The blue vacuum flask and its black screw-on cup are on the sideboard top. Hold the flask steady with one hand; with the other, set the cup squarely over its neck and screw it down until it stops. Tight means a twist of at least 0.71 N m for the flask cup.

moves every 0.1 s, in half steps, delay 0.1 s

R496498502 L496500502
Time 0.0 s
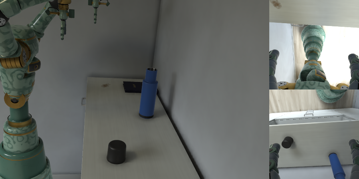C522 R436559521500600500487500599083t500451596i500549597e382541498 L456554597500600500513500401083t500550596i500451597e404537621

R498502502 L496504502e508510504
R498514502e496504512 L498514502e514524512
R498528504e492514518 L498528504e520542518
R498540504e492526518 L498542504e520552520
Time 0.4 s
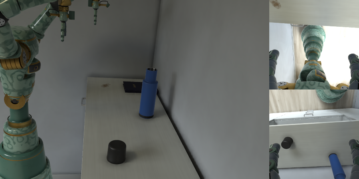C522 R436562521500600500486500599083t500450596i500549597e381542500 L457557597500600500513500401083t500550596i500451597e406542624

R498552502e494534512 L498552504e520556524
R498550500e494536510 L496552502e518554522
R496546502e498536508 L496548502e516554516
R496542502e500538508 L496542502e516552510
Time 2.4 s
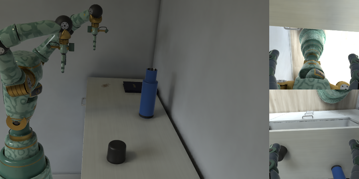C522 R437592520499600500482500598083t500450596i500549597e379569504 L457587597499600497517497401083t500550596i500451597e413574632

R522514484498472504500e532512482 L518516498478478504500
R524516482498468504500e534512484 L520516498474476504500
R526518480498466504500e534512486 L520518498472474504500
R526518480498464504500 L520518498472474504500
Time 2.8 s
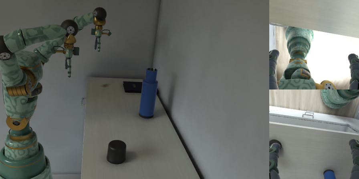C522 R443596516496600499460500592083t500450596i500549597e386572500 L462590596499598479534480408083t500550596i500451597e415577636

R526518480498464504500 L520518496472474506500
R526518480498464502500 L522520496472474506500
R526518480498464502500 L522518496474474504500
R526518480496466504500 L520518496474472504500
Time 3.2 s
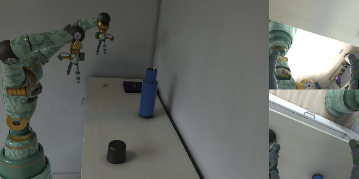C522 R449600512495600496438500578083t500450596i500549597e392575498 L467595595501591460551465422083t500550596i500451597e417581642

R526518480496466504500 L520518496472474504500
R526516480496464502500 L520518498472474504500
R526516480496464502500 L520518498472474504500
R526518480496464502500 L520520496472474506500
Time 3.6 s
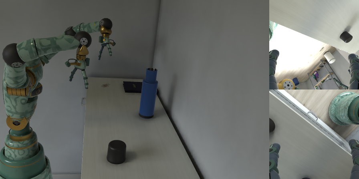C522 R455604507494599492420500559083t500450596i500549597e398577498 L472598593508582443566452442083t500550596i500451597e418585649

R526518480496466502500 L520520496472474506500
R526518480496466502500 L522518496472472504500
R526518480496464502500 L520518496474472504500
R526518480496464500500 L520518496474474504500
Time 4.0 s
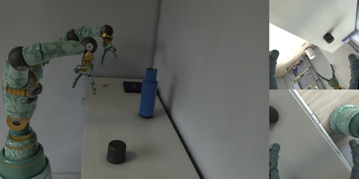C522 R462608502495599488407499536083t500450596i500549597e403580497 L478602592518569430577446467083t500550596i500451597e418590655

R526516480496466500500 L520520494472474504500
R526516480494466500500 L520520494472474504500
R526518480494464500500 L520520496472474506500
R524518480496464500500 L520518496472474506500
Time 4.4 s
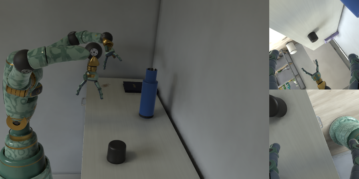C522 R468612497498599483401500511083t500450596i500549597e407582497 L483607590531555422583444493083t500550596i500451597e418594660

R524518480496464500500 L520518494472474504500
R526518480494464500500 L520518494474474504500e502512506
R526516478494466500500 L520520494474474504500e504510502
R526516480496466498500 L520518494472474504500
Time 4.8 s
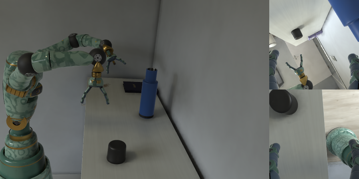C522 R474616493502598480401499485083t500450596i500549597e410585497 L488611589544540420583448520083t500550596i500451597e418597662

R524518480496464498500 L520518494472472504500
R524518480496464498500 L520518494472472506500
R526518480496466498500 L520518494472474506500
R526516480496466498500 L520520494474474504500
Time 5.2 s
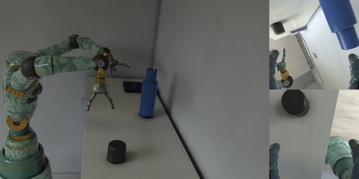C522 R480620488509597479408500460083t500450596i500549597e413588497 L493615587559526423578459546083t500550596i500451597e419598661

R526516480496464498500 L520518494474474504500
R524516478496464496500 L520518494472474504500
R524518478496464496500 L520518492472474504500
R526518480496466496500 L520518492472472504500
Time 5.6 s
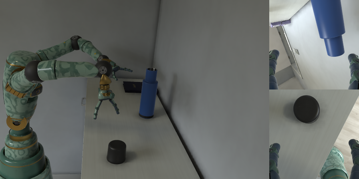C522 R487624483516596480422500438083t500450596i500549597e416591496 L499619586572513432568472568083t500550596i500451597e422599658

R526516480496466496500 L520518492474474506500
R524516480496464496500 L520518494474474506500
R524516482496466496500 L520516494474474504500
R520514484498470496500 L516514496476476504500
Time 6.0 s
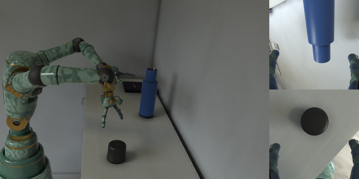C522 R493628479524595482440500420083t500450596i500549597e420595497 L504623584584504446554489583083t500550596i500451597e426602652

R516510488498476496500 L514512496480482502500
R510506492498482498500 L508508496486488502500
R506504496498488498500 L504504500492492502500
L500500502496496500500
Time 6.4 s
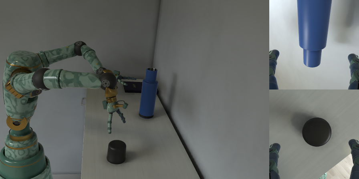C522 R497631476528595485452500412083t500450596i500549597e423598497 L507625583589501455545499589083t500550596i500451597e429605649

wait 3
R496498502
hold
L494496502
hold
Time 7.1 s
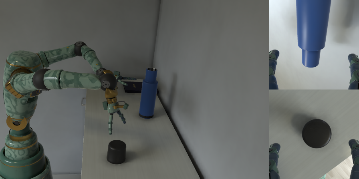C522 R497631476528595485452500412083t500450596i500549597e423598497 L507625583589500455545500589083t500550596i500451597e429605649

hold
hold
R490512504 L514498492
R484530504 L532498480
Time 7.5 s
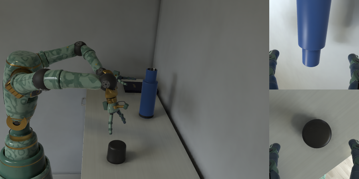C522 R496632476528595485452500412083t500450596i500549597e422598496 L508625583589500455545500589083t500550596i500451597e429605648

R486548502 L550500467
R492560500502500500500 L564498463
R500562498 L564498467500498500500
R504554496 L558498471
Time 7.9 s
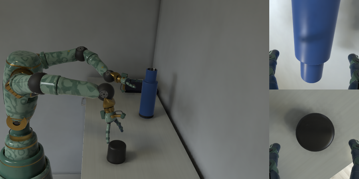C522 R495644476528595485452501412083t500450596i500549597e420602493 L521625575589500455545500589083t500550596i500451597e434611635

R504540496 L546498477
R504530498 L534498482
R504520500 L522498490
R502512500 L512498496
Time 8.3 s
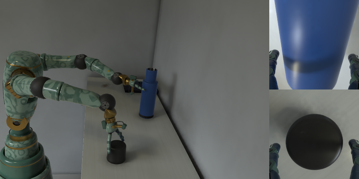C522 R497651475528595485452500412083t500450596i500549597e422605493 L530625571590500456544500590083t500550596i500451597e436618622

R498506502
hold
L494496502
R496496502500500502500
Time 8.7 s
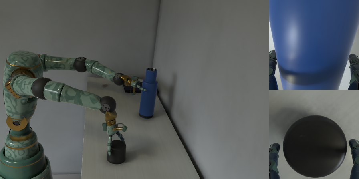C522 R497652475528595485452501412083t500450596i500549597e423605493 L531625571590500456544500590083t500550596i500451597e436619620

hold
hold
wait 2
R494496504 L492496502
R492496506 L490496504
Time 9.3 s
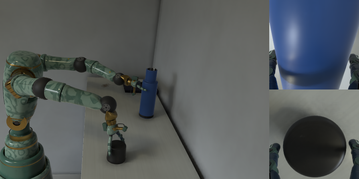C522 R497652474527595486452500412083t500450596i500549597e423605494 L531625570590500456544500590083t500550596i500451597e436619620

hold
R494496504
hold
hold
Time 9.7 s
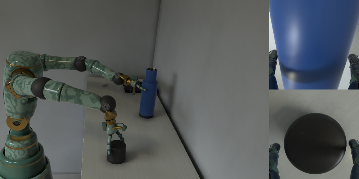C522 R497652475527595486452500412083t500450596i500549597e422605493 L530625571590500456544500590083t500550596i500451597e436619621

R498498500498500498500
R500498498
hold
R496498502
hold
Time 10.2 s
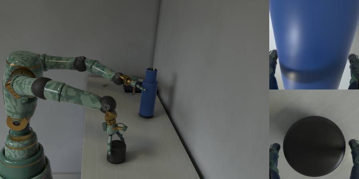C522 R497652474528595485452500412083t500450596i500549597e423605494 L530625571590500456544500590083t500550596i500451597e436619621

hold
Rt500508500i500488500 Lt500495500i500505500
Rt500512500
Rt500509501i500495501 Lt500495500i500505500
Rt500510501i500486501 Lt500496500i500504500
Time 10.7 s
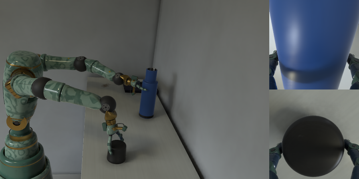C522 R497652474528595485452500412070t500460597i500540597e423605493 L530625571590500456544500590078t500544597i500456597e436619621

Rt500519501i500468498 Lt500496500i500504500
Rt500526499i500457492 Li500504500
Rt500526498 Lt500497500i500499500
Rt500528497i500458490
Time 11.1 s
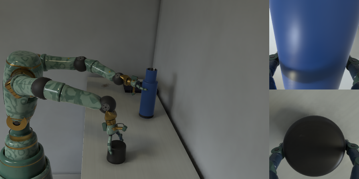C522 R497652474528595485452500412066t500461597i500538598e423605493 L530625571590500456544500590071t500540597i500458597e436619621

Lt500497500
Rt500527497 Lt500497500
R496498502 Lt500501500i500502500
Lt500490501i500518502
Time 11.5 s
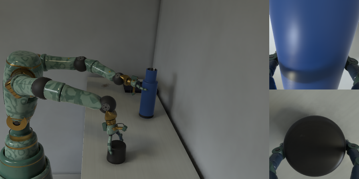C522 R497652474528595485452500412066t500462597i500539598e423605494 L530625571590500456544500590067t500538597i500460597e436619621

Lt500479499i500534498
Lt500472497i500542493
hold
Lt500472496i500542492
R496492504500498500500 L494490502
R494482504500496500500e500504500 L494480502
R488464506500494498500 L490474500
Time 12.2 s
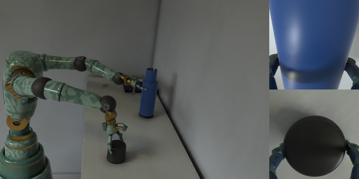C522 R497651475528595485454500411066t500462597i500539598e422605493 L530624571590500456544500590066t500537597i500460597e436618621

R482448510500492498500 L480476496498502498500
R480438514500488500500 L470480488498504500500
R478436518500488500500 L462484480500508500500
R476436520500488500500 L452488471500510500500e496474510
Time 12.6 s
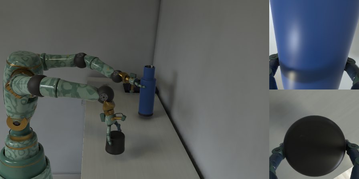C522 R494639477529595488460500408066t500462597i500539598e418601492 L526621567588500453547500588066t500537597i500460597e435613624

R472436522500486500500 L440488465500512500500e496472512
R470436524500486500500 L433488459500512500500e492468510
R470438526500488500500 L429490457500514498500e494474506
R470440528500488500500 L429492455498514498500
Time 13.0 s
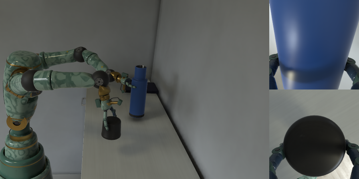C522 R489626481530595491469500405066t500462597i500539598e413596490 L513619558584500445555500584066t500537597i500460597e433605627

R470442530500486500500 L431494455498514500500
R468442532500486500500 L429494453500514500500
R468444534498488500500 L429496453500514500500
R468446534498488500500 L429500453500514500500
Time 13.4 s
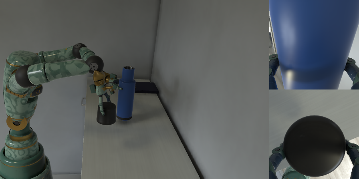C522 R483614487531595493479500402066t500462597i500539598e408592490 L498619548578500437563500578066t500537597i500460597e432601627

R470446534500486500500 L431502453500514500500e496490482
R470444536500486500500 L433502457500514500500e496490480
R470444536500488500500 L440504461500512500500e498496480
R470444538500488500500 L450504469500510498500e500502484
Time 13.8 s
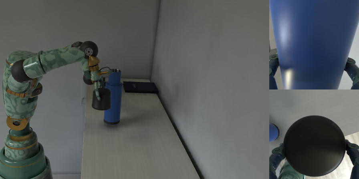C522 R477603494532595496488500401066t500462597i500539598e405588492 L485621538571500430570500571066t500537597i500460597e431599624

R474444538500488500500 L460504475500508498500e502506484
R476444538500486500500 L470504482500506500500e502506488
R480442536500486500500 L478502490498504500500e502506492
R484446534500488500500 L486502496
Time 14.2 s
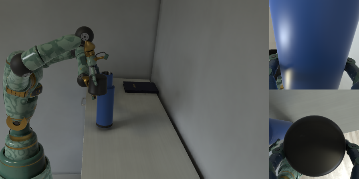C522 R472591502532595499498500400066t500462597i500539598e404582496 L478622534568500426574500568066t500537597i500460597e431600622

R490454530500490500500 L494506500500502500500
R494464522500492500500 L498508502
R496474514 L498506502
R496484508500498500500 L496502502
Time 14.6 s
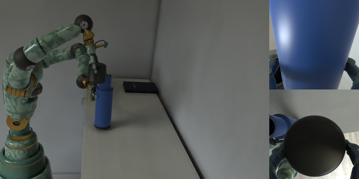C522 R472584506532595501504500400066t500462597i500539598e405578500 L478624533567500426574500567066t500537597i500460597e432601622

hold
hold
hold
hold
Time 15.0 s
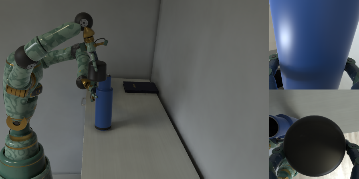C522 R471583506532595501504500400066t500462597i500539598e406578501 L478625533567500426574500567066t500537597i500460597e432601622

L498496502
R498498502 L500498502
L500498502
hold
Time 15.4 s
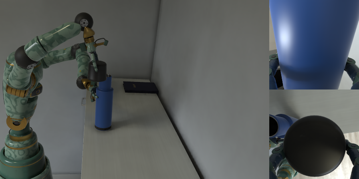C522 R472583506531595501504500400066t500462597i500539598e406578501 L478625533567500426574500567066t500537597i500460597e432602622

hold
R500500514500492500500
R502500526500484500500
R506498538500476500500
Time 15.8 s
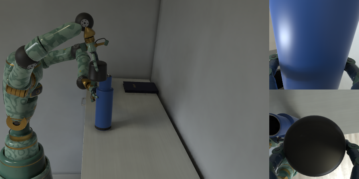C522 R472583509531595503510500400066t500462597i500539598e406578501 L478625533567500426574500567066t500537597i500460597e432602622

R507496548500470498500
R509498554500466498500
R509500554500466500500
R509500552500466500500
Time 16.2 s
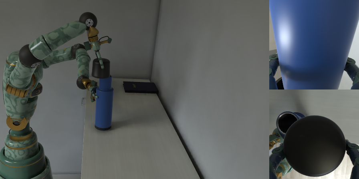C522 R475583519530595510533500406066t500462597i500539598e410577505 L478625533567500426574500567066t500537597i500460597e432602622

R509500552500466500500
R509502550500466500500e530506518
R507506546500470500500
R506512534500476500500
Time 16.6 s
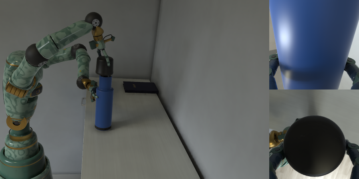C522 R477584529526595517554500416066t500462597i500539598e414578508 L478625533567500426574500567066t500537597i500460597e432602622

R502514524500480500500
R498514514500486500500
R498510506500492500500
R496504502500496500500
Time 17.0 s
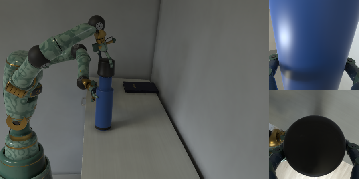C522 R478587532524595520563500423066t500462597i500539598e415579508 L478625533567500426574500567066t500537597i500460597e432602622

hold
hold
hold
R498500502
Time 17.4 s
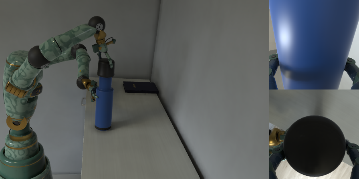C522 R478588532524595520564500423066t500462597i500539598e415579507 L478625533567500426574500567066t500537597i500460597e432602622

R498506504
R498508504
R496508502500500498500
R496510502
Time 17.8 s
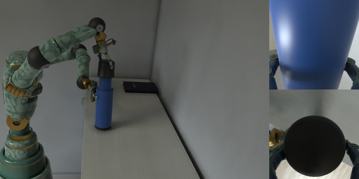C522 R478589533524595520564500423066t500462597i500539598e415580506 L478625533567500426574500567066t500537597i500460597e432602622

R496510502
R498510502
R496510502
R496510502
